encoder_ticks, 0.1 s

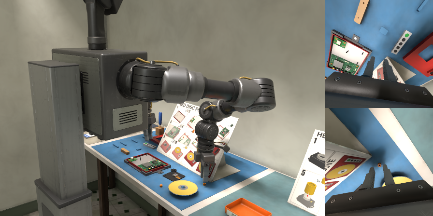R joints 82 31 -117 117 -64 -19 27, 401 -219 37, 0 0 -100, -57 -82 0, 24. L joints 88 35 -113 115 -59 -12 90, 451 201 86, 4 -15 -99, 97 24 0, 24. Torso joints 798. Base. Camera -483 -906 622, 66 71 -25, 73 -68 1
2986,2401,718,3374,1315,1832,2358,24,3051,2447,757,3353,1375,1915,3071,24,798,0,0,2048

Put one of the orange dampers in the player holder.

2986,2402,718,3374,1315,1832,2357,24,3054,2516,769,3279,1401,1965,3000,24,798,0,0,2048
